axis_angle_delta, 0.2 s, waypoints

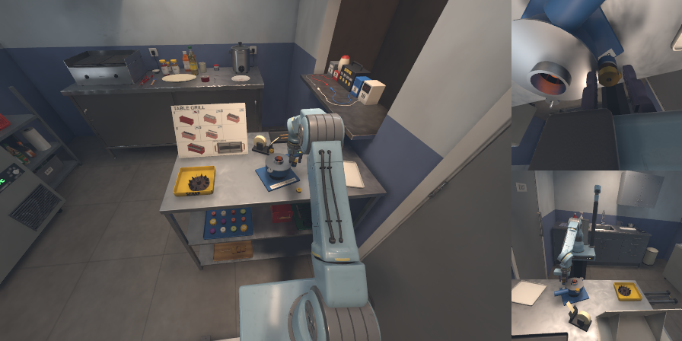R 691 -70 982, 1 0 -100, -12 -99 0, 34. Base. Head -6 44. Camera 22 177 1582, 71 -7 -70, -10 -100 0

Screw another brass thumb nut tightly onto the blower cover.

position: -0.7 -0.1 0.0; rotation: -0.01 0.00 1.00 26.9
